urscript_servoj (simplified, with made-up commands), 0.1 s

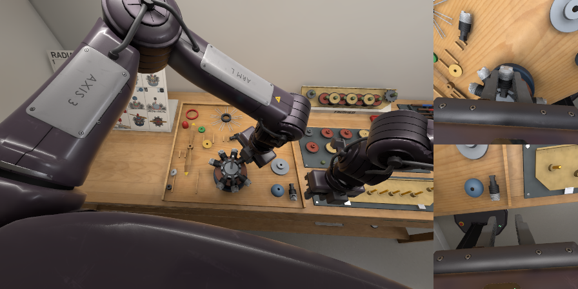R joints 114 56 -129 132 -67 -3 -28, 342 -222 121, 0 1 -100, 15 -99 -1, 31. L joints 104 -6 -121 92 -69 5 -34, 437 -14 92, 15 20 -97, -62 -74 -25, 23. Torso joints 773. Base. Head 13 58. Camera 123 13 649, 52 12 -85, 23 -97 0
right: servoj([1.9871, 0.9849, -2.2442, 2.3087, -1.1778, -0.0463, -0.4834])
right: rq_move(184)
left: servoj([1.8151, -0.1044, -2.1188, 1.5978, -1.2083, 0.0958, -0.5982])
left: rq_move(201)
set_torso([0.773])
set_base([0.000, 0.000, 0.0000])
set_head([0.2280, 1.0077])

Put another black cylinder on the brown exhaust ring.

right: servoj([1.9866, 0.9831, -2.2436, 2.3080, -1.1777, -0.0457, -0.4823])
left: servoj([1.8093, -0.1078, -2.1244, 1.5910, -1.2073, 0.0929, -0.6013])
left: rq_move(235)
